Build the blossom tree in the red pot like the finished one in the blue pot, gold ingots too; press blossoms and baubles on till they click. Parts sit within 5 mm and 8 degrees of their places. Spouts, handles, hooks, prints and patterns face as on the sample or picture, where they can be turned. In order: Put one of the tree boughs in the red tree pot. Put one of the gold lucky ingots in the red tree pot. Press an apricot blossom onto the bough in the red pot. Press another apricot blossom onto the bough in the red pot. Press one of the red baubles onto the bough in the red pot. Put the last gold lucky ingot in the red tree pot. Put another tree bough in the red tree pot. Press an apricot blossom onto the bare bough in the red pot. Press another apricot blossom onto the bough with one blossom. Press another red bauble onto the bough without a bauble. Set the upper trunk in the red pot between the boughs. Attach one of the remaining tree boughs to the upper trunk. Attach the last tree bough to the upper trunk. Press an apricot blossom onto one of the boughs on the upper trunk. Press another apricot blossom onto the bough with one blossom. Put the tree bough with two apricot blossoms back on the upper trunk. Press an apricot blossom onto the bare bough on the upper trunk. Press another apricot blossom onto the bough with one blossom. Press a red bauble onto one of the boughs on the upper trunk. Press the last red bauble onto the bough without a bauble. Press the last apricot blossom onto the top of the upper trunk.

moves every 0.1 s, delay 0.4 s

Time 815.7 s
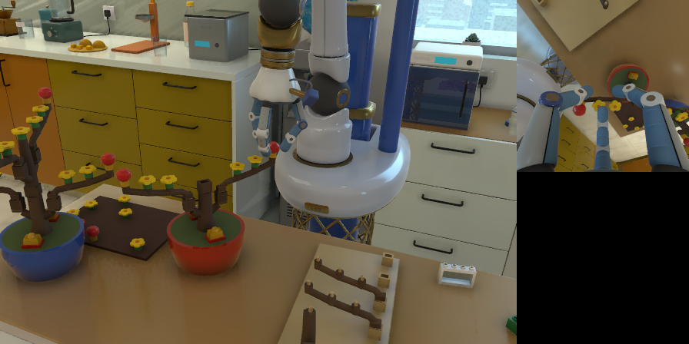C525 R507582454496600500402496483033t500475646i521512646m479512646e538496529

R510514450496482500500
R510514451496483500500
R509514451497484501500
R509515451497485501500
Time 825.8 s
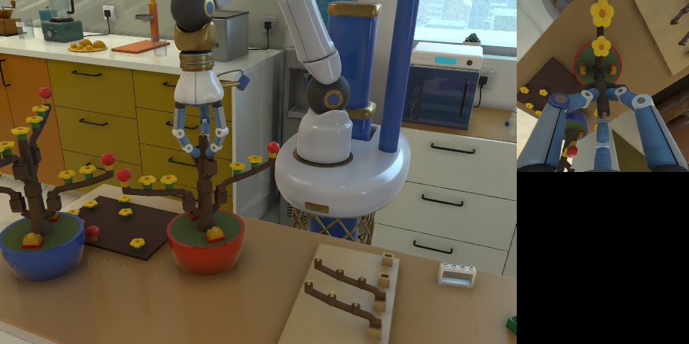C525 R475584457505600493497493400012t500485645i512506646m487507646e512502529

R500500500i474485481m526485482
R500499500t500521488m526485481
R500499500
Rt500516492i480488487m520488487
R500499500t500514493i482489488m518489489
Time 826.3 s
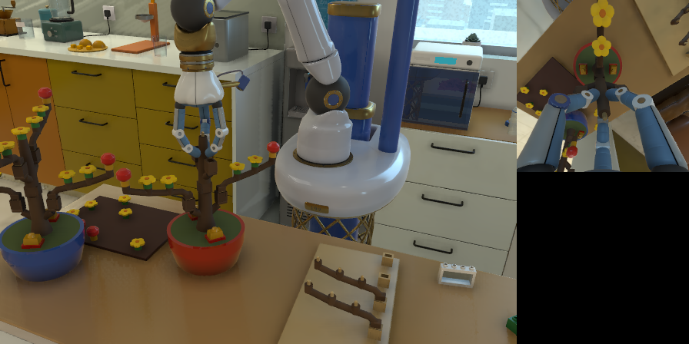C525 R475584457505600493497494400011t500486645i511507645m488507645e513503529

hold
Rt500511495i486492492m514492492
Rt500504499i495497498m505497498
Rt500499500i501500500m500501500
Ri501501500m499501500
Rt500498499i501501499m499501499
Rt500498499i501501499m498501499
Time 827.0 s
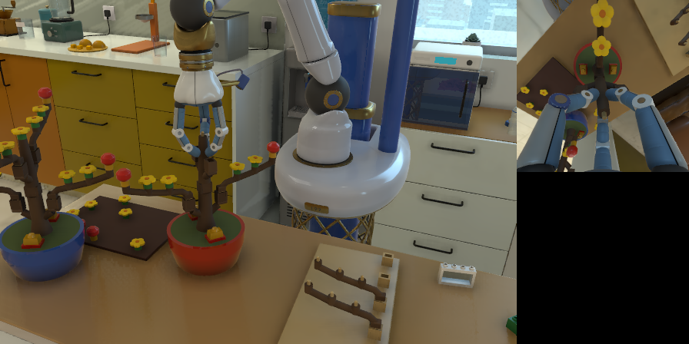C525 R475584457505600494497494400012t500485646i511506646m487507645e513502529

Rt500494500i506504500m495503500
Rt500493501i507504501m494503501
Rt500495501m495503501
Rm497502501
Rt500498500i503502500
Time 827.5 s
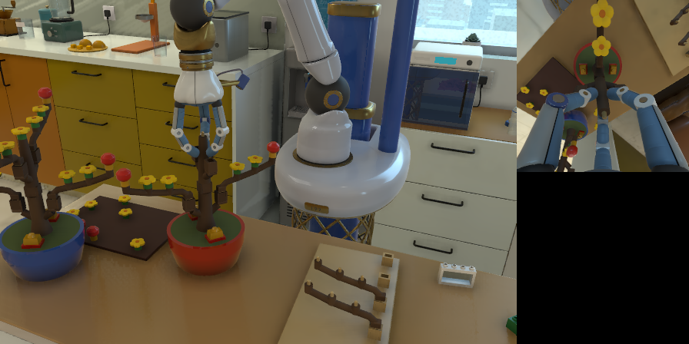C525 R475584457505600494497494400017t500482646i514508646m485509646e513502529

Rm499501500
R500499500t500498501i503502501
R500495500i503502501
R499490501
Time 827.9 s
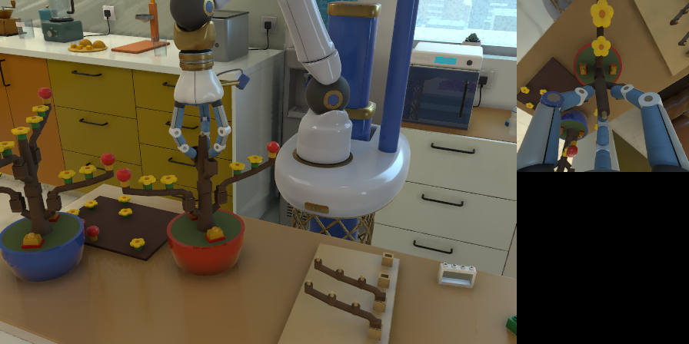C525 R475584457505600494497494400031t500476646i520511646m480512647e513502529

R499481501i501500500
R500475501t500501500i499499500
R503476499501501500500
R508480496501502500500
R518485489500504500500
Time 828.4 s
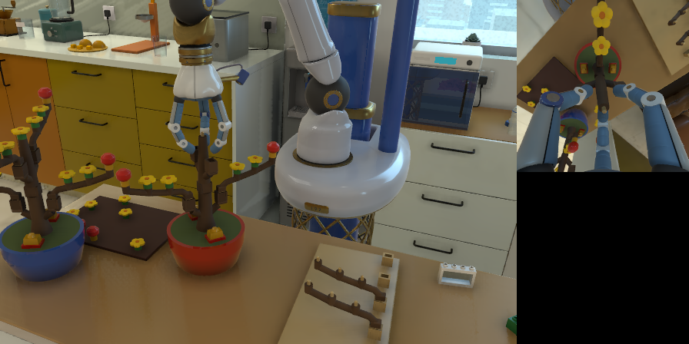C525 R475581457505600493497494400034t500475647i522513647m479512646e513502529

R528491482500506499500e506499496
R536503479501507499500e505500494
R538515479501508499500
R539525479501508499500
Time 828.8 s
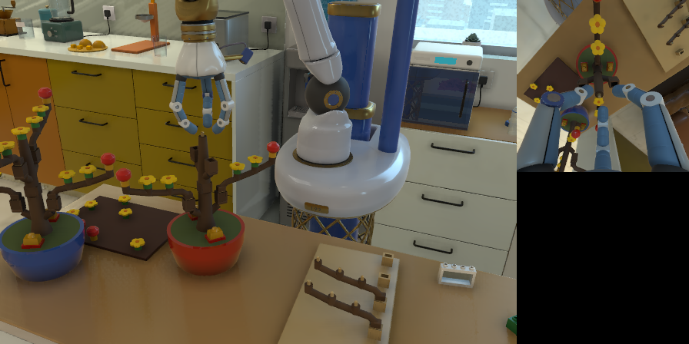C525 R477571456505600494494494400033t500475647i521512647m479512646e516501529

R538531480501508499500
R537533481501508500500
R537531481500507500500
R539530480500506499500
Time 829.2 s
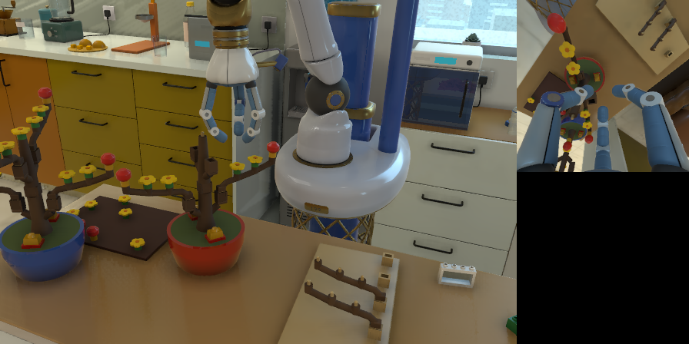C525 R490573448505600495485495401033t500476647i521512647m479512646e519501526

R539529479501506499500
R539527478501506500500
R540526477501505500500
R540526477501504499500e497515468
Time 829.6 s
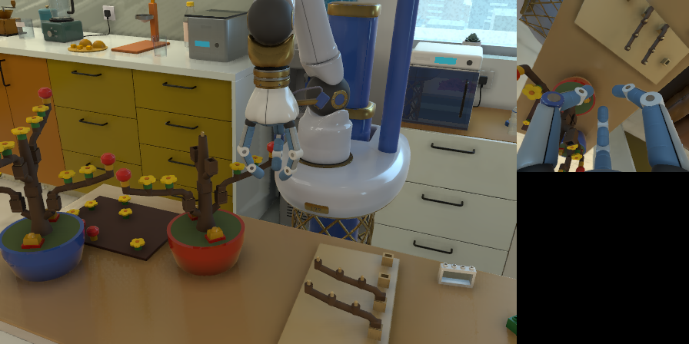C525 R509588439504600496472497404033t500476647i521512647m479512646e519502520

R539527477502504499500e498518466
R538529477502503500500
R537531478502503500500
R533531480502502500500
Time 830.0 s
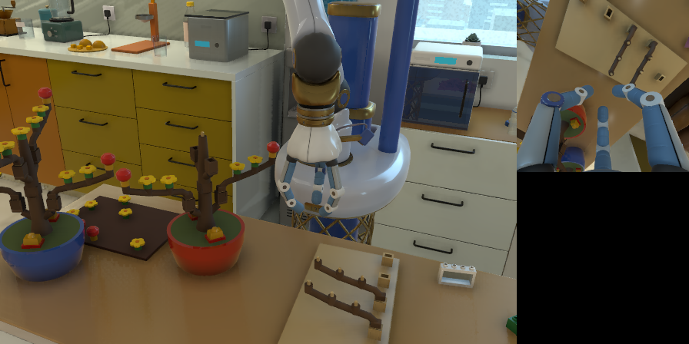C525 R527601430504600499465500406033t500476647i521512647m479512646e518507508

R528530482501502500500
R523526485501502500500
R517521489501501500500
R510514494
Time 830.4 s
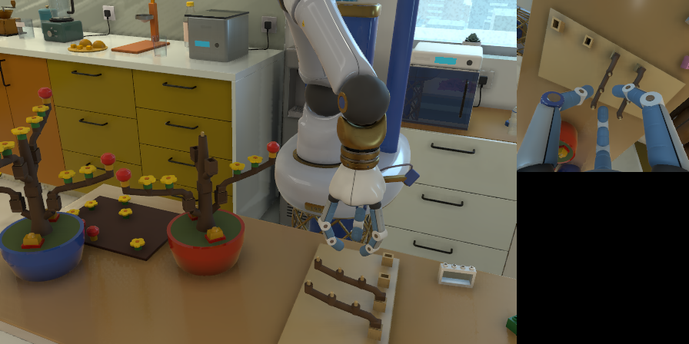C525 R543614420504600503460504408033t500476647i521512647m479512646e520515492

R504510497
hold
hold
hold
